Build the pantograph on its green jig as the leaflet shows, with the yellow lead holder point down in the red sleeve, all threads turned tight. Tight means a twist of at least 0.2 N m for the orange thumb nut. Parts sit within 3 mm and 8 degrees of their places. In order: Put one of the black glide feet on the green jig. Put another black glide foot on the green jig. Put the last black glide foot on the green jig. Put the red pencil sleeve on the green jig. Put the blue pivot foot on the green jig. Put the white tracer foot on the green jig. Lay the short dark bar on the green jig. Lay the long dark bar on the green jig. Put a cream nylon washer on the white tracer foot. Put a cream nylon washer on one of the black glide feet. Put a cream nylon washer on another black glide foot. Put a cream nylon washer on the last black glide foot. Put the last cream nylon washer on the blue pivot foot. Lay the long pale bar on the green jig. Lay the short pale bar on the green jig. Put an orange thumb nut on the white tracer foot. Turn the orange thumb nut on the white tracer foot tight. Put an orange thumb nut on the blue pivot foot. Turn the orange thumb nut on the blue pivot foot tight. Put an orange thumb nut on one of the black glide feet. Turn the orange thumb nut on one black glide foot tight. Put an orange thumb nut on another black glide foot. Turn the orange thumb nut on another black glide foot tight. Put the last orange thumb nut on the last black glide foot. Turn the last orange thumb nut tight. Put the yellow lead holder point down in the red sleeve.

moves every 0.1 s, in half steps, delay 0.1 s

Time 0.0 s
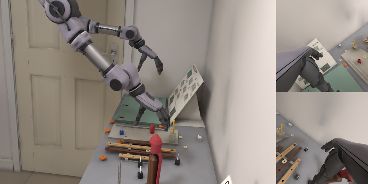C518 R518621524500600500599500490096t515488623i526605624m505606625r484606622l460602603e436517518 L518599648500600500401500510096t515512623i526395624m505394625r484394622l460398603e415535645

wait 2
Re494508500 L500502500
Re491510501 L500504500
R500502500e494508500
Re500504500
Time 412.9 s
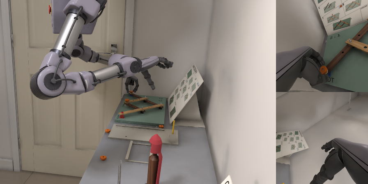C518 R526585570565571527544436563096t515488623i526605624m505606625r484606622l460602603e433571479 L495657739500600500412500452032t515477624i523430626m505430625r489459563l473463557e414580681

L499466497
L490446483500496500500
L475438455500488500500
L458444429500480500500
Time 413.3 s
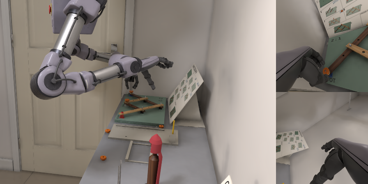C518 R526585570565571527543436563096t515488623i526605624m505606625r484606622l460602603e433571479 L494649736500600501413500450031t515476624i523430626m505430625r489460566l473463559e409578683

L450464415498476499500
L451478418498476499500
L457490426498478499500
L465500436498480499500
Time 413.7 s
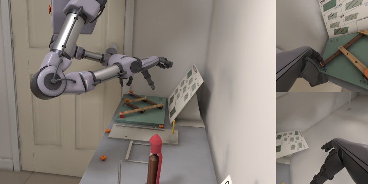C518 R526585570565571527544436563096t515488623i526605624m505606625r484606622l460602603e434571479 L484641719500600500423500437031t515476624i523430626m505430625r489460566l473463559e392575677

L476510453499486502500
L483512472499492502500
L493508486
L497502497
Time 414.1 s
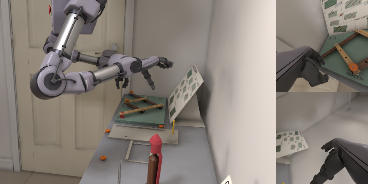C518 R526585570565571527544436563096t515488623i526605624m505606625r484606622l460602603e433571479 L479643711500600500429500430031t515476624i523430626m505430625r489460566l473463559e387577667

hold
hold
B500499499
B498494497
B495486494
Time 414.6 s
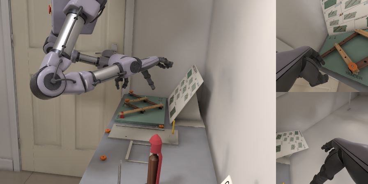C518 R526585570565571527544436563096t515488623i526605624m505606625r484606622l460602603e433571479 L479643710499600500429499430031t515476624i523430626m505430625r489460566l473463559e386577667

B492477490
B490469486
B487462483
B485455480
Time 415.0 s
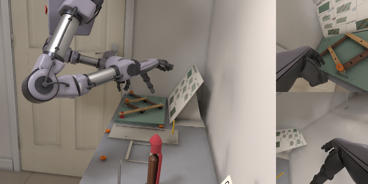C518 R525585556566571525546436561096t515488623i526605624m505606625r484606622l460602603e430571470 L483643698499600500426499432031t515476624i523430626m505430625r489460566l473463559e388577659

B482449477
B480444474
B479440472
B478436470
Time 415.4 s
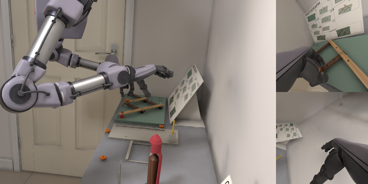C518 R522585526568571520550436558096t515488623i526605624m505606625r484606622l460602603e422571448 L490643671499600500422499438031t515476624i523430626m505430625r489460566l473463559e392577640

B477434470
B476433469
B476432469
B476432469
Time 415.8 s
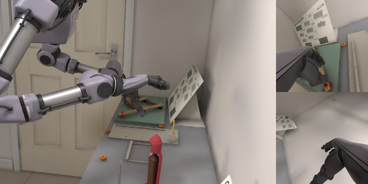C518 R514585488569571514555436553096t515488623i526605624m505606625r484606622l460602603e408571420 L496643635499600500416499445031t515476624i523430626m505430625r489460566l473463559e396577613

B476433469
B477436470
B479439472
B480442474
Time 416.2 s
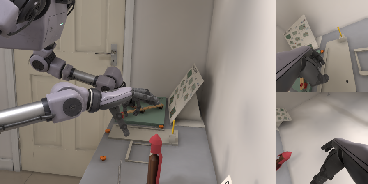C518 R504585451570571508559436548096t515488623i526605624m505606625r484606622l460602603e391571393 L498643600499600500412499453031t515476624i523430626m505430625r489460566l473463559e397577587

B482448476
B483453478
B486459481
B489467485
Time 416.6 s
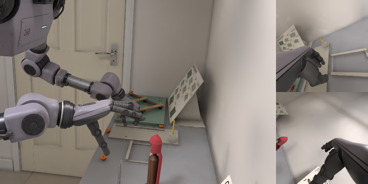C518 R493585424571571503563436544096t515488623i526605624m505606625r484606622l460602603e376571372 L498643572499600500409499459031t515476624i523430626m505430625r489460566l473463559e396577565

B492475488
B494483492
B497491496
hold
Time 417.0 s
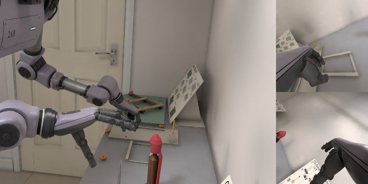C518 R488585411571571501564436542096t515488623i526605624m505606625r484606622l460602603e368571362 L497643559499600500408499462031t515476624i523430626m505430625r489460566l473463559e395577554

hold
L484492485500494500500
L462490461501486498500
L437502442501480498500
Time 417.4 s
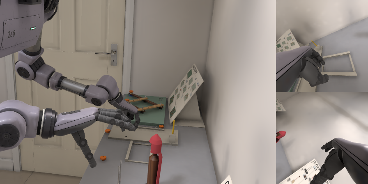C518 R488585412571571501564436542096t515488623i526605624m505606625r484606622l460602603e368571362 L495642557500600500409500459031t515476624i523430626m505430625r489460566l473463559e394577553

L422514436500474500500
L416530436500474500500
L425542441500476500500
L443552455500482500500
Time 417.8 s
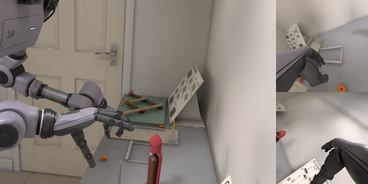C518 R488585411571571501564436542096t515488623i526605624m505606625r484606622l460602603e368571362 L479646544500600501417501444031t515476624i523430626m505430625r489460566l473463559e380580533

L463558470500488500500
L480554485
L493544495498498499500
L500526500
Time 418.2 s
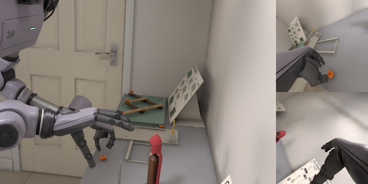C518 R488585411571571501564436542096t515488623i526605624m505606625r484606622l460602603e368571362 L472657538500600501422501437031t515476624i523430626m505430625r489460566l473463559e376580520

hold
hold
hold
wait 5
L497518497501500503500
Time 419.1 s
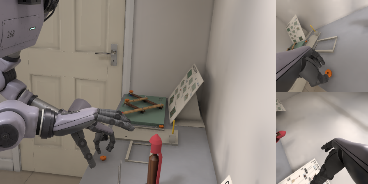C518 R488585412571571501564436542096t515488623i526605624m505606625r484606622l460602603e368571362 L472659538501600500422501437031t515476624i523430626m505430625r489460566l473463559e377581520

L496536494
L498540495
L498532499
L497518501
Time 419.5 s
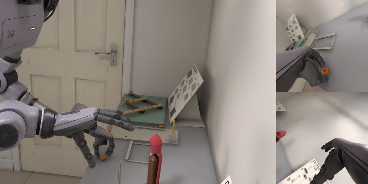C518 R488585411571571501564436542096t515488623i526605624m505606625r484606622l460602603e368571362 L472665538499600501422500437031t515476624i523430626m505430625r489460566l473463559e379582519

L500506500
hold
hold
hold
hold
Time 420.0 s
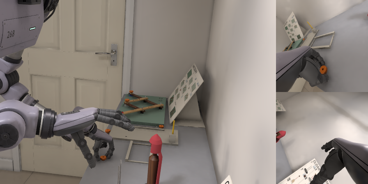C518 R488585412571571501564436542096t515488623i526605624m505606625r484606622l460602603e368571362 L472667538500600500422500437031t515476624i523430626m505430625r489460566l473463559e380582519

hold
L499500497
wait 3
Li500503500m500502500
Lt500496501i499506500m500505500
Li499506500m500505500
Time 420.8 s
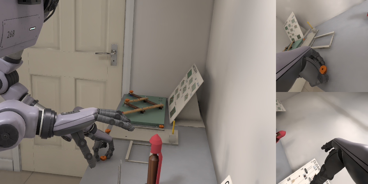C518 R488585412571571501564436542096t515488623i526605624m505606625r484606622l460602603e368571362 L472667537500600500422500437031t515476624i523430626m505431625r489460566l473463559e380582519

Lt500496500i499506500m500505500
Lt500494500m500504500
Lt500495499i500503499m500502499
Lt501490497i500504498m500503498r500500498l500500498
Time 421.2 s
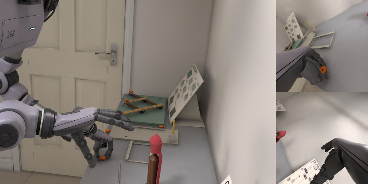C518 R488585412571571501564436542096t515488623i526605624m505606625r484606622l460602603e368571362 L472667537500600500422500437022t515473625i522437626m505436626r489460566l473463559e380582519

Lt501488496i500506498m500504498r500500497
Ll500500497
Lt501489497i499507498m500506498r500500497
Lr500500497l500500498
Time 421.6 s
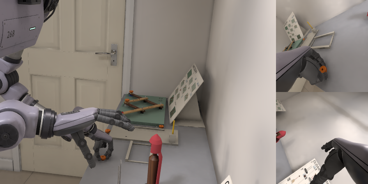C518 R488585412571571501564436542096t515488623i526605624m505606625r484606622l460602603e368571362 L472667537500600500422500437019t515470624i522437625m505436625r489460563l473463557e380582519

Ll500500498
Lr500500497l500500498
L500496500
L500476500r500499497l500499498
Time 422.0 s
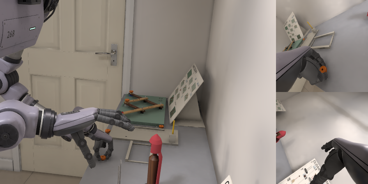C518 R488585412571571501564436542096t515488623i526605624m505606625r484606622l460602603e368571362 L472667537500600500422500437019t515471624i522437625m505437625r489460560l473463555e380582519

L501450503500498500500
L510426513500496500500
L520414525500492500500r500499499l500499498
L534418544500488500500
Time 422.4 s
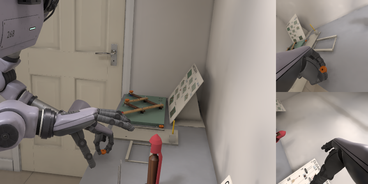C518 R488585411571571501564436542096t515488623i526605624m505606625r484606622l460602603e368571362 L472658538500600500423500436019t515471624i522437625m505437625r488459557l473462553e377581520

L542434556500484500500
L547452560501482498500
L545472555503484499500r500499499l500499499
L535492542502486501500
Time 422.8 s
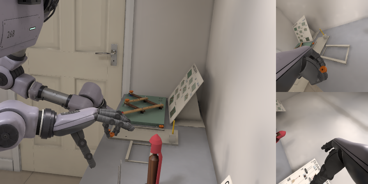C518 R488585412571571501564436542096t515488623i526605624m505606625r484606622l460602603e368571362 L480643549501600500430500428019t515471624i522437625m505437625r488458556l473461551e382581532

L526504532502490501500
L513508516500494500500
L504504506
hold
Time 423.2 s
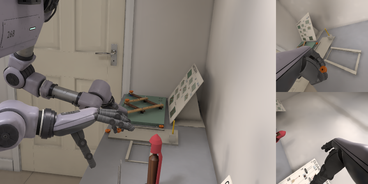C518 R488585412571571501564436542096t515488623i526605624m505606625r484606622l460602603e368571362 L486643556500600500436500423019t515471624i522437625m505437625r488457555l472460550e388582538

hold
hold
B498503498
B495509496
B491517493
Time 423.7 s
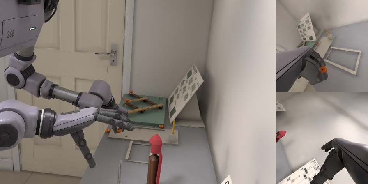C518 R487585412571571500564436542096t515488623i526605624m505606625r484606622l460602603e367571362 L486643556501600500436500423019t515471624i522437625m505437625r488457555l472460550e389582539

L498498506 B488524490
B485531486
B482537484
B479543481
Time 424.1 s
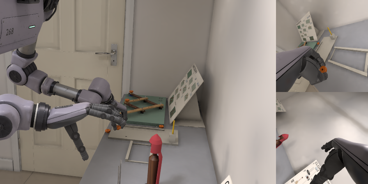C518 R482585420571571498565436540096t515488623i526605624m505606625r484606622l460602603e361571373 L485643565500600500433501425019t515471624i522437625m505437625r488457555l472460550e387582549

B477549479
B475553477
B472558476
B471560474
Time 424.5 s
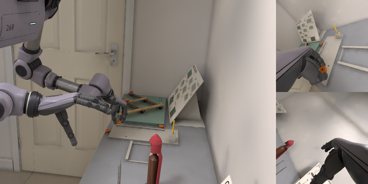C518 R472585438570571494568436535096t515488623i526605624m505606625r484606622l460602603e349571397 L484643582501600500429501430019t515471624i522437625m505437625r488457555l472460550e385582571

B470563473
B470564472
B469567472
B469566472
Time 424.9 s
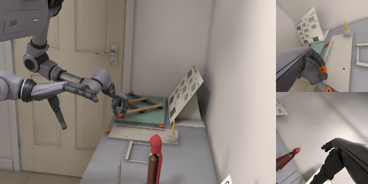C518 R460585461570571488571436530096t515488623i526605624m505606625r484606622l460602603e334571429 L484643603501600500423501436019t515471624i522437625m505437625r488457555l472460550e385582600

B469565472
B469565471
B471562473
B472559475
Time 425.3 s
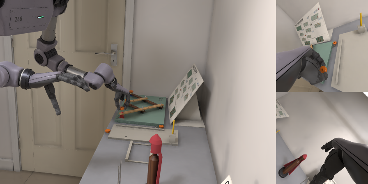C518 R450585486568571483573436524096t515488623i526605624m505606625r484606622l460602603e322571464 L486643626500600501418501442019t515471624i522437625m505437625r488457555l472460550e387582630

B473556476
B475552478
B478547480
B481541483
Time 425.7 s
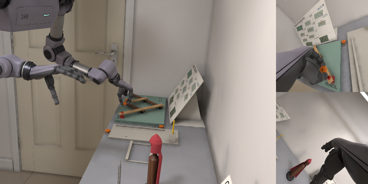C518 R444585507567571478574436519096t515488623i526605624m505606625r484606622l460602603e314571495 L489643644500600500415501448019t515471624i522437625m505437625r488457555l472460550e391582656

B483535484
B485529487
B489522490
B493515494
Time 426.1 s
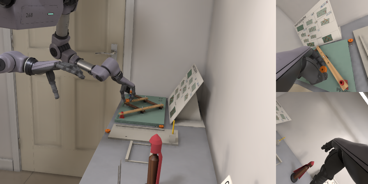C518 R440585519566571475575436516096t515488623i526605624m505606625r484606622l460602603e311571515 L492643655500600500412501452019t515471624i522437625m505437625r488457555l472460550e394582672

B497507497
hold
hold
hold
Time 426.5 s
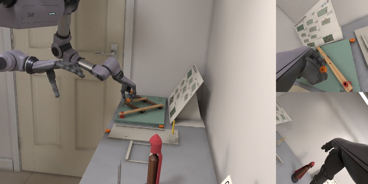C518 R440585522566571474575436515096t515488623i526605624m505606625r484606622l460602603e310571521 L492643657501600500412500452019t515471624i522437625m505437625r488457555l472460550e395582677

hold
L504498502
L522492505500496500500
L547484511501492498500
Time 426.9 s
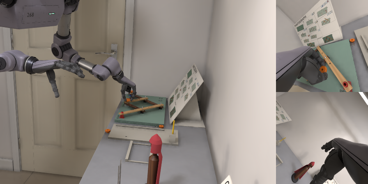C518 R440585522566571474575436515096t515488623i526605624m505606625r484606622l460602603e310571521 L493643657500600500412500452019t515471624i522437625m505437625r488457555l472460550e396582677

L569486526501484498500
L579496539503480499500
L573510543502480501500
L559520535500484500500
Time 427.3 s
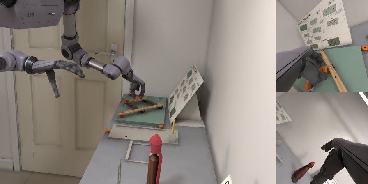C518 R440585522566571474575436515096t515488623i526605624m505606625r484606622l460602603e310571521 L507641663501600501418502442019t515471624i522437625m505437625r488457555l472460550e408583679

L535530521501490498500
L514534508
L500524500
L500508500500500500500
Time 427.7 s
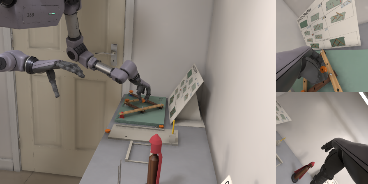C518 R440585522566571474575436515096t515488623i526605624m505606625r484606622l460602603e310571521 L514647667501600501422502437019t515471624i522437625m505437625r488457555l472460550e417584677

L500500500
hold
hold
hold
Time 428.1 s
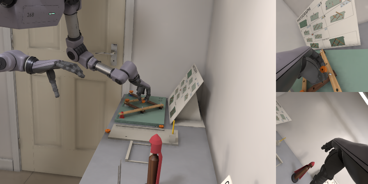C518 R440585522566571474575436515096t515488623i526605624m505606625r484606622l460602603e310571521 L514648667501600501422502437019t515471624i522437625m505437625r488457555l472460550e417585676

hold
hold
Lt502490498i499508498
hold
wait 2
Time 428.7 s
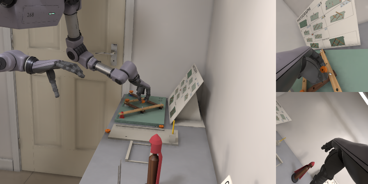C518 R440585522566571474575436515096t515488623i526605624m505606625r484606622l460602603e310571521 L514648667501600501422502437019t515472624i522438625m505438625r488457555l472460550e417585676

hold
L502500501
hold
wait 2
L499516493
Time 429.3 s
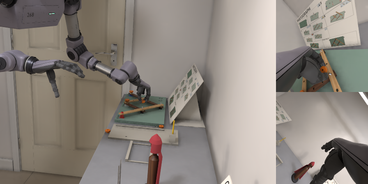C518 R440585522566571474575436515096t515488623i526605624m505606625r484606622l460602603e310571521 L514648667501600501422502437019t515472625i522438625m505438625r488457555l472460550e417585676

L499530487499500502500
L499524487
L502510496
L500504504t500488497i500506498m500504498
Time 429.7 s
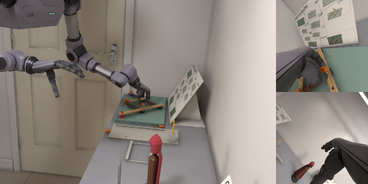C518 R440585522566571474575436515096t515488623i526605624m505606625r484606622l460602603e310571521 L514652665500600501422501437019t515472625i522438625m505438625r488457555l472460550e417586673

L500506504
L500506500
L501506498
L498510499
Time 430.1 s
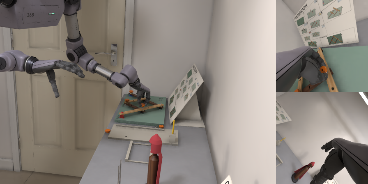C518 R440585522566571474575436515096t515488623i526605624m505606625r484606622l460602603e310571521 L514653665500600501422501437019t514472624i522438625m505437624r488457555l472460550e417586672

L498514499
hold
hold
Lt503488497m500504499
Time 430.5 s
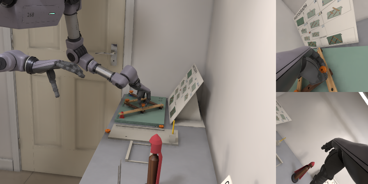C518 R440585522566571474575436515096t515488623i526605624m505606625r484606622l460602603e310571521 L514653665501600501422501438019t514472624i522438625m505438624r488457555l472460550e417586672

hold
L496508498
L496500498
L496490498
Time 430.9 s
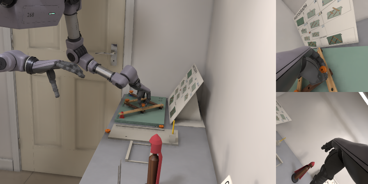C518 R440585522566571474575436515096t515488623i526605624m505606625r484606622l460602603e310571521 L514653665501600501422501438019t515472624i522438625m505437624r488457555l472460550e417586672

L498482499
L500476500
hold
L500494500
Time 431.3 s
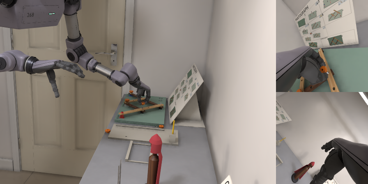C518 R440585522566571474575436515096t515488623i526605624m505606625r484606622l460602603e310571521 L514650665501600501422501437019t515472624i522438625m505437624r488457555l472460550e417586674

hold
hold
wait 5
L501510498497500501500
L500518496
